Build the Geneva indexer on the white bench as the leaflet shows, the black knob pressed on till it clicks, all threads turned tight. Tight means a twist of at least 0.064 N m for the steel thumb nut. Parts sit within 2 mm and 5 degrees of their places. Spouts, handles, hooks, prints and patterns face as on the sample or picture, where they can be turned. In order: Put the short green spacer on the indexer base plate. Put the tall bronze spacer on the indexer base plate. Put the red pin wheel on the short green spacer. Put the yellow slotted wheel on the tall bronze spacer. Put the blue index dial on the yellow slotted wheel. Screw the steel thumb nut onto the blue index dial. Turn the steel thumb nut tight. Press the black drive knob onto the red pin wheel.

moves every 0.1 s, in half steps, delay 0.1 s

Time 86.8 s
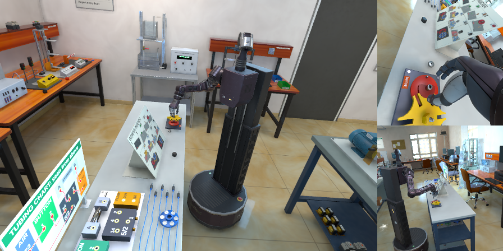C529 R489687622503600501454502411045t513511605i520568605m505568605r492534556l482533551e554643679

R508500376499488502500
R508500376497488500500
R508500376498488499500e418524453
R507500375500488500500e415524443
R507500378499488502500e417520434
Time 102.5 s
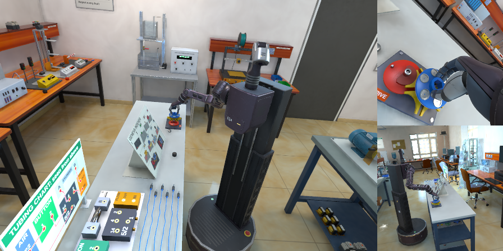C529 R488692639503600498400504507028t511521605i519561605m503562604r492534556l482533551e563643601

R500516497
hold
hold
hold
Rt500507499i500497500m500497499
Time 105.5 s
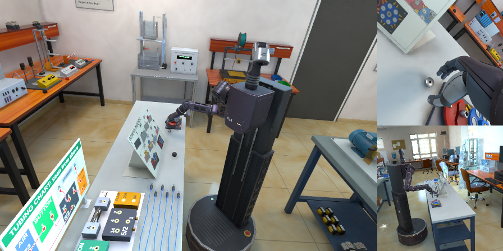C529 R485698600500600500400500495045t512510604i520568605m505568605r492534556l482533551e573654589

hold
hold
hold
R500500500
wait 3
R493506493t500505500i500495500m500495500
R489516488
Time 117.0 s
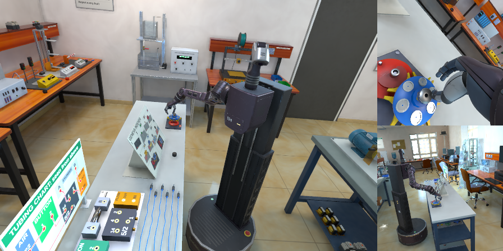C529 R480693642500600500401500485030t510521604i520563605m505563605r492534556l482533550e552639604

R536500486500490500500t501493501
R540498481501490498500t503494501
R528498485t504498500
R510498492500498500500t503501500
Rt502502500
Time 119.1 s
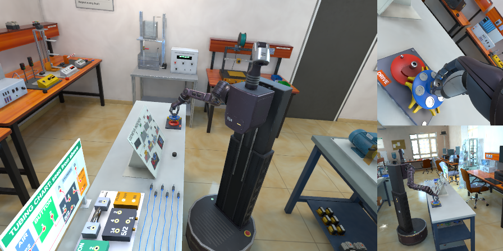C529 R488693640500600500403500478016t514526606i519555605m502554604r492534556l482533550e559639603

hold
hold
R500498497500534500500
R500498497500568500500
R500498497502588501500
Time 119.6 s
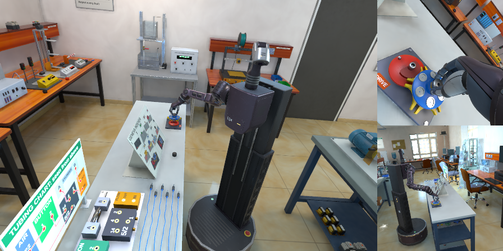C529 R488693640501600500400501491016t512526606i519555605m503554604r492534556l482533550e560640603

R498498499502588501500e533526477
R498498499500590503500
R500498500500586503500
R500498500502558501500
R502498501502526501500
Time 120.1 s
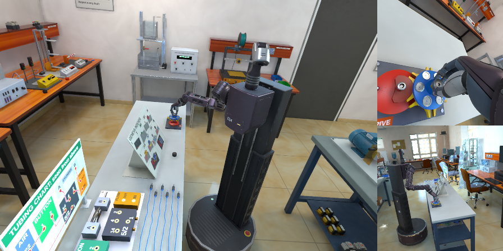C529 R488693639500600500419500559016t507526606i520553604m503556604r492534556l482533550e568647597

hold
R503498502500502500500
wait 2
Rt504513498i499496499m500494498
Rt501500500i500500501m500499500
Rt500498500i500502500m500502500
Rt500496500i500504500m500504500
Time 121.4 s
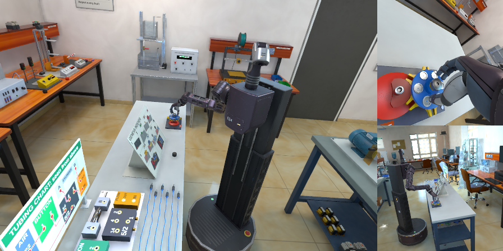C529 R488693640500600500423500564042t511513604i520569605m504566605r492534556l482533550e567649595

R498500496
Rt501501500
Rt501501500
hold
hold
R500498497500466500500
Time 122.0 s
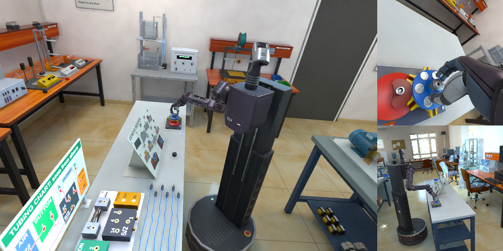C529 R488693640500600500423500564036t512515604i520563605m505563605r492534556l482533550e567649595

R500500497500432500500
R501498498500412500500e495448538
R501498498500410500500
R500498497500410500500
R500498497500416500500
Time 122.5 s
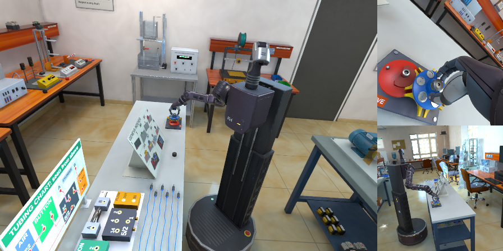C529 R488693640501600500400501510036t513515604i520563605m505563605r492534556l482533550e566640602

R498496496499444502500
hold
hold
hold
hold
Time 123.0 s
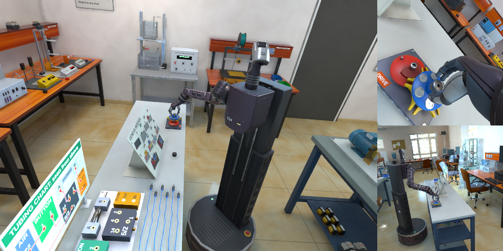C529 R488693639500600500403500478036t513515604i520563605m505563605r492534556l482533550e559637604

hold
hold
R500500500
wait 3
Rt501506500i498494500m499494500
Rt501513501i499495501m498494501
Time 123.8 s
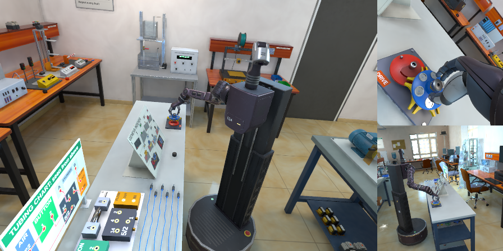C529 R488693640500600500403500478036t513515604i520563605m505563605r492534556l482533550e559637604

Rt501516499i499491499m499490498
Rt502517498i499490498m500490497
R500498497t502521495i499490498m500490496
Rt502523493i499489497m500489495
Rt500523493
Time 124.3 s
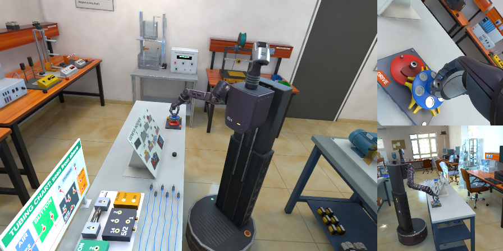C529 R488693640500600500403500478017t514525606i519555605m503554604r492534556l482533550e559637604

Rt500524492i499489496m501489495
hold
Rt500524492
Rm501490495
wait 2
R500500497503534500500
R500500497503566500500e545524480
R500498497502588501500e546540469
R500498500500590503500
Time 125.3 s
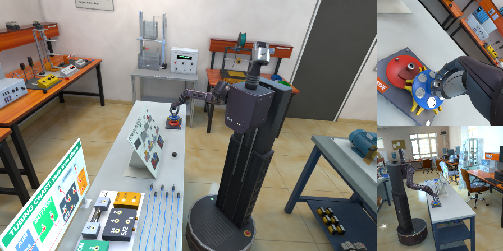C529 R488693640501600501400501498016t511525606i519554604m503554604r492534556l482533550e563639603

R500498500500592503500e514544466
R500498503502586501500
R502498501502558501500
hold
R503498500500506500500
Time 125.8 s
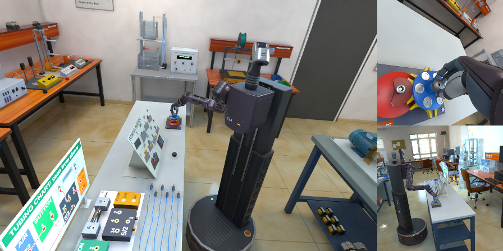C529 R488693639500600500421500562014t501527604i519552604m503554604r492534556l482533550e567649595

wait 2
Rt507511498i499496499m500494498
Rt501500500i500500501m500499500
Rt500498500i500502500m500502500
Rt501496500i500504500m500504500
Rt504486499i500512500m500511500
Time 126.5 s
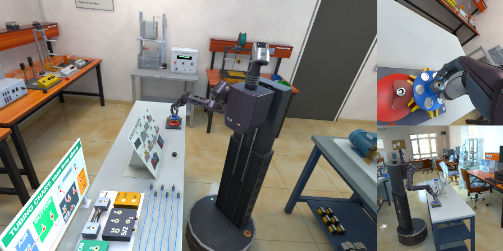C529 R487693639500600500423499564016t500525604i520553605m503556604r492534556l482533550e566650595

R503500500t508487500i500515501m501511501
Rt509493500i500511500m502505501
Rt507499500i500501500m502498500
R500492497t504499500i500498500m501499500
R500480497t502499500
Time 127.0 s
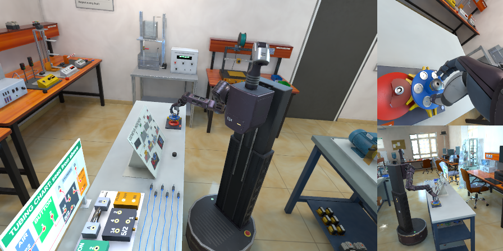C529 R488693640500600500423500564040t510514604i520567605m504565605r492534556l482533550e567650595

R501470484500494500500t502499500
R501464460500484500500
R505468433500474500500
R507480412500466500500
R508492401500462500500
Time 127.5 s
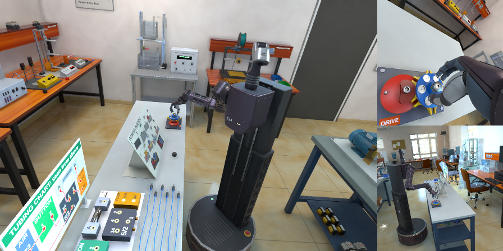C529 R488687634500600501417500556040t513513604i520566605m505565605r492534556l482533550e570648595

R509498396500458500500
R506500397498458499500
R506500397498458499500
R508500398498458499500
R508500398500458500500
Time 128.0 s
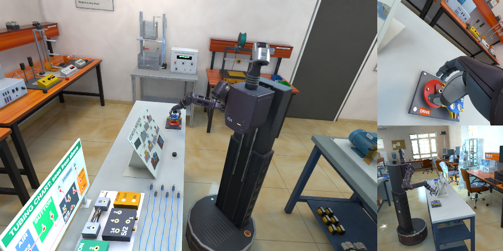C529 R490686609500600501403500525040t513513604i520566605m505565605r492534556l482533550e579647593

R509500396500458500500
R506500397498460499500
R508500398498460499500
R507500400498460499500
R508500398500458500500
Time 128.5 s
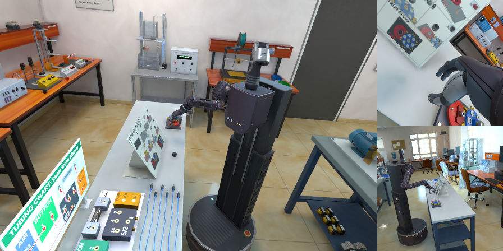C529 R492686585500600501400500491040t513513604i520566605m505565605r492534556l482533550e581647592

R506500397500458500500
R508500398500460500500
R508500398498460499500
R508500398498458499500
R507500400498458499500e454518500
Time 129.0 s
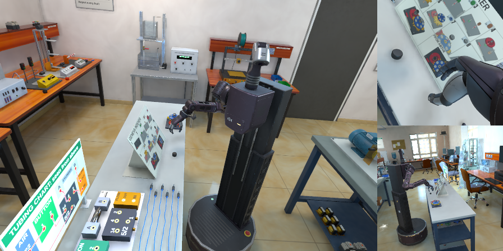C529 R494686560500600501410501457040t513513604i520566605m505565605r492534556l482533550e577648593

R507508400500460500500
R507520400500462500500
R506536414498466499500
R505550440498476499500
R502552470500488500500
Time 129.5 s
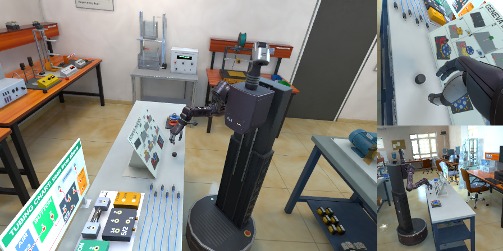C529 R496689536500600501429501430040t513513604i520566605m505565605r492534556l482533550e565654591

R502538487
R501522496500498500500
hold
R500502497
hold
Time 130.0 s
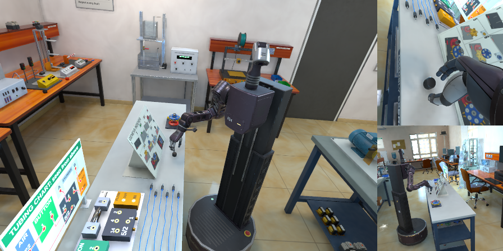C529 R496698533500600501433501425040t513513604i520566605m505565605r492534556l482533550e564656589

hold
R499506492
R495516487497500500500
R494528484
R495536487
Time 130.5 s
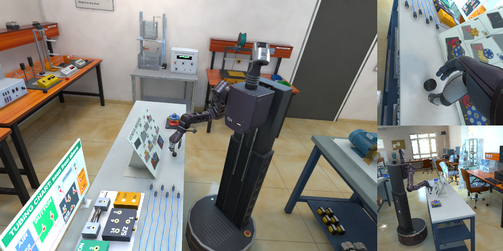C529 R495700531500600500433500425040t513513604i520566605m505565605r492534556l482533550e564657588

R497534491
R499528494
hold
R501504498
hold
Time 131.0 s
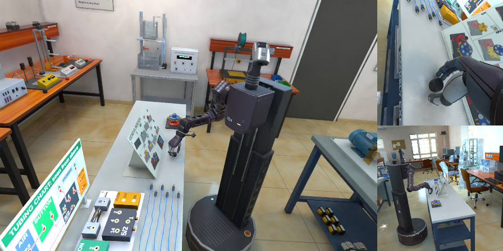C529 R495706530500600500433500425040t513513604i520566605m505565605r492534556l482533550e564659585

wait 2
Rt501511501i498490501m499490501
Rt502523499i499487499m499486498
Rt503525497i499485497m499486496
Rt503526494i499484495m500485494
Rt503532490i498483494m500484492
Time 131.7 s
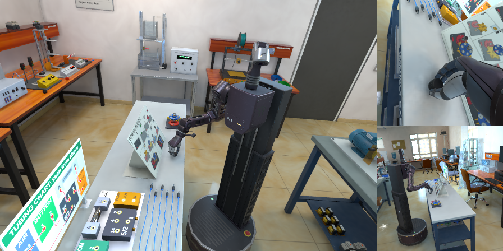C529 R495706530500600500433500425021t514523606i519557605m503556604r492534556l482533550e564659585

Rt502535487
Rt501536486m501484492
hold
hold
R500488497t500536486m503485492
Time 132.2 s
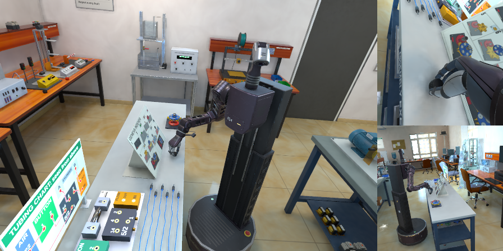C529 R495706530500600500433500425020t515523607i518556605m501555604r492534556l482533550e564659585

R498472499
R499446509500502500500
R498430523500504500500e497478525
R495428553501508498500e504464539
R493438580501512498500e513450548
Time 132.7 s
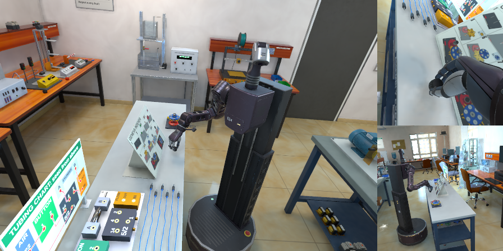C529 R495695533500600500432500427020t514523607i518556605m502555604r492534556l482533550e563656589

R491460604502514497500e524442549
R490482612502516497500
R489496617502516497500e535466520
R488500618502516497500e535486502
R489500617502516497500e527506489
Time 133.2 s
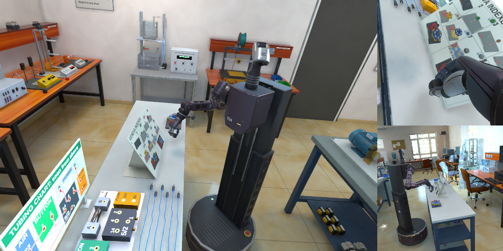C529 R492688560503600500423502436020t514523607i518556605m502556604r492534556l482533550e569644598

R490500615502518497500e515500496
R491502618502518497500e505490506
R491502618502516497500
R489500617504516498500
R489498614504516498500
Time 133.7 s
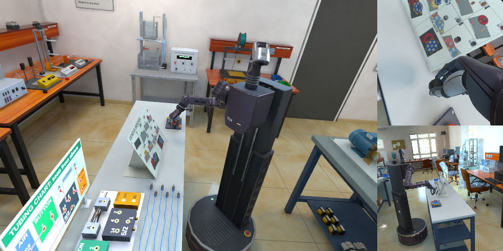C529 R490688590505600500415505447020t514523607i518556605m502556604r492534556l482533550e573643598

R489500617502516497500
R490502612502516497500
R490504598502514497500
R493508580502512497500
R495512553502508497500
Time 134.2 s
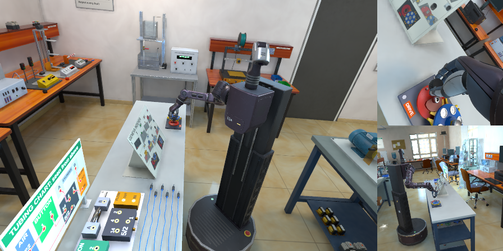C529 R488689617508600500409507459020t514523607i518556605m502556604r492534556l482533550e567638603

R498514528
R499508509503502500500
hold
R500500497
hold
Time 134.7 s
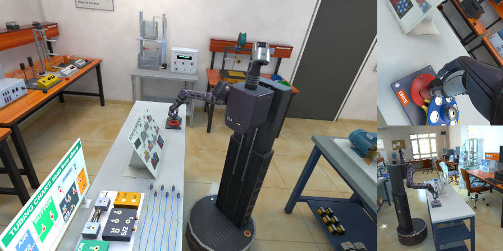C529 R488691623509600501408509462020t514523607i518556605m502556604r492534556l482533550e563638604

hold
R500504497
R502508497500500497500
R502512497
R500512497
R500512497
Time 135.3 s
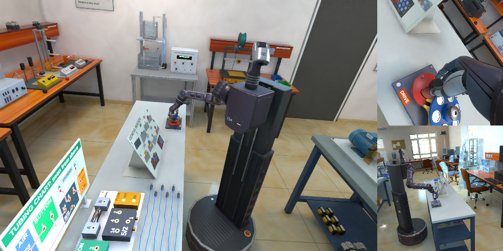C529 R488693623510599501408510462020t514523607i518556605m502556604r492534556l482533550e562638604

R500510497
R501508498
R500502497
hold
hold
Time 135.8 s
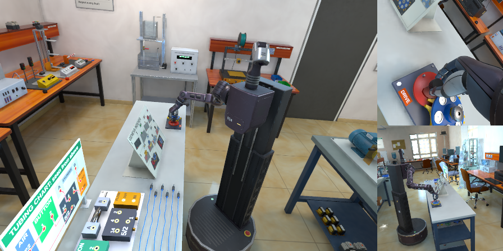C529 R488695623510599501408510462020t514523607i518556605m502555604r492534556l482533550e562639603

R500508497
R500512497
R501518498
R501520498
R501520498
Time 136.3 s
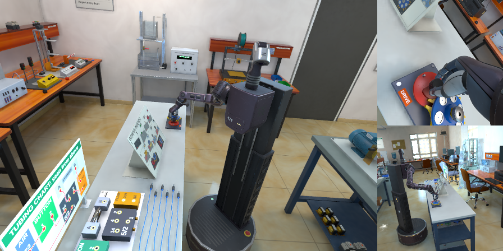C529 R488695623510600501408509462020t514523607i518556605m502555603r492534556l482533550e561639603

hold
hold
R501522498
R503526500
R503528500
hold
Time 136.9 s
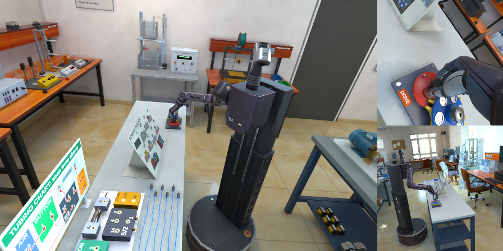C529 R488696623509600501408509462020t514522607i518555604m502554602r492534556l482533550e560640603

R503528500
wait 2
R503522500
R503514500
R503508500
R503504500
R503498500
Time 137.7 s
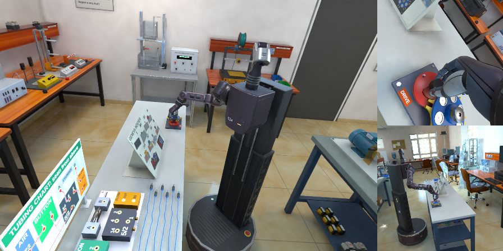C529 R488695623510599501408510461020t514523607i518555604m502555603r492534556l482533550e561640603

R501494498
R501494498
R501494496
hold
hold
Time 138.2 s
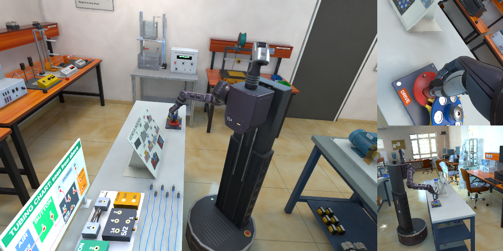C529 R488695623510599501408510462020t513523607i518556605m502555604r492534556l482533550e562639603

hold
R500502497
R500504497
R500504497503506500500
R500502497503512500500
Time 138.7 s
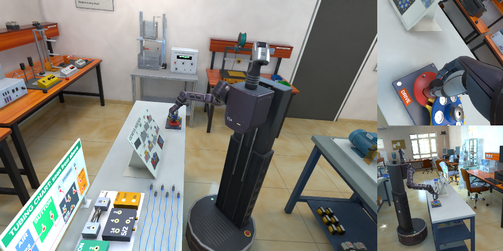C529 R488695623510599501408510462020t513523607i518556605m502556604r492534556l482533550e562639603

hold
R501500498500504500500
hold
hold
R500500497500506500500
